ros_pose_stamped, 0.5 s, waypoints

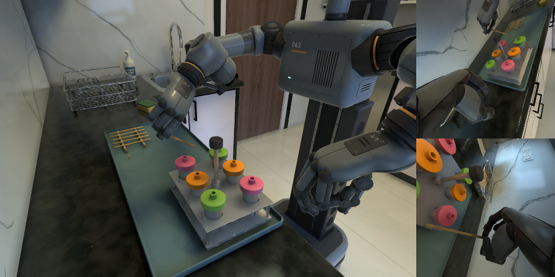R 679 -6 184, 55 -40 -73, 56 83 -3, 0, tips 17 38 107, 24 53 109, 6 44 65, -13 42 58. L 545 338 159, 0 0 -100, -75 66 0, 30, tips 16 -23 124, 26 -70 124, 6 -70 124, -13 -40 66. Base. Camera 851 462 428, -49 -73 -48, -82 57 -2
right_pose: {position: {x: 0.6790, y: -0.0065, z: 0.1838}, orientation: {x: 0.268, y: 0.891, z: -0.122, w: 0.346}}
right_gripper: {position: 0.0000}
right_thumb: {thumb_x: 0.0172, thumb_y: 0.0383, thumb_z: 0.1073}
right_index: {index_x: 0.0244, index_y: 0.0525, index_z: 0.1094}
right_middle: {middle_x: 0.0056, middle_y: 0.0442, middle_z: 0.0646}
right_ring: {ring_x: -0.0134, ring_y: 0.0416, ring_z: 0.0578}
left_pose: {position: {x: 0.5455, y: 0.3375, z: 0.1586}, orientation: {x: 0.413, y: -0.911, z: 0.001, w: 0.002}}
left_gripper: {position: 0.0302}
left_thumb: {thumb_x: 0.0162, thumb_y: -0.0230, thumb_z: 0.1236}
left_index: {index_x: 0.0256, index_y: -0.0699, index_z: 0.1242}
left_middle: {middle_x: 0.0056, middle_y: -0.0696, middle_z: 0.1242}
left_ring: {ring_x: -0.0131, ring_y: -0.0399, ring_z: 0.0663}
base: {forward: 0.0000, left: 0.0000, turn_left: 0.000}

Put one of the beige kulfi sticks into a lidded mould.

right_pose: {position: {x: 0.6609, y: 0.1219, z: 0.2335}, orientation: {x: 0.303, y: 0.718, z: -0.127, w: 0.614}}
right_thumb: {thumb_x: 0.0182, thumb_y: 0.0412, thumb_z: 0.1054}
right_index: {index_x: 0.0244, index_y: 0.0478, index_z: 0.1065}
right_middle: {middle_x: 0.0056, middle_y: 0.0442, middle_z: 0.0645}
right_ring: {ring_x: -0.0133, ring_y: 0.0417, ring_z: 0.0578}
left_pose: {position: {x: 0.5456, y: 0.3376, z: 0.1585}, orientation: {x: 0.412, y: -0.911, z: 0.002, w: 0.002}}
left_gripper: {position: 0.0308}
left_thumb: {thumb_x: 0.0163, thumb_y: -0.0231, thumb_z: 0.1236}
left_index: {index_x: 0.0254, index_y: -0.0696, index_z: 0.1238}
left_ring: {ring_x: -0.0132, ring_y: -0.0403, ring_z: 0.0661}
